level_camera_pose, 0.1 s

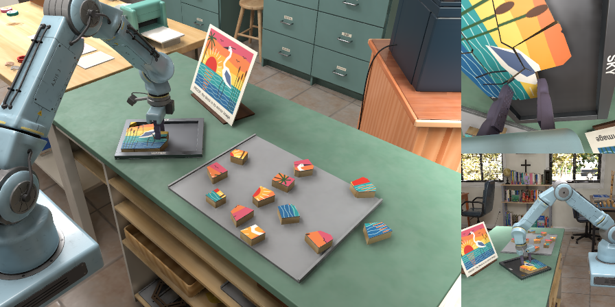R -220 718 1115, -2 99 -11, 10 11 99, 37. Base. Camera 754, 0 59 81, 100 1 0
R445679529498599489510511599037 B500500500

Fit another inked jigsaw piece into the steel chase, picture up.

R445679529498599489510511599027
